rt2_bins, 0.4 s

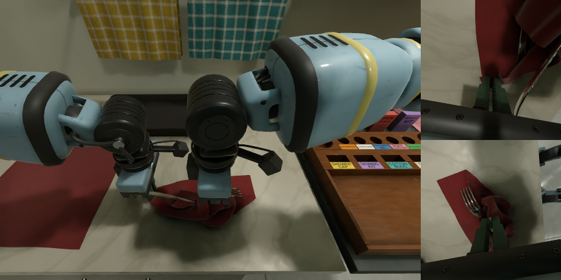R 408 -9 866, 0 -2 -100, -100 3 0, 8. L 445 143 814, 0 2 -100, -100 0 0, 7. Base. Head 0 45. Camera 227 0 1206, 71 0 -71, 0 -100 0

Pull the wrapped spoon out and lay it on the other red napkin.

0 128 128 128 128 128 128 242 128 128 126 128 128 128 235 128 128 128 128 128
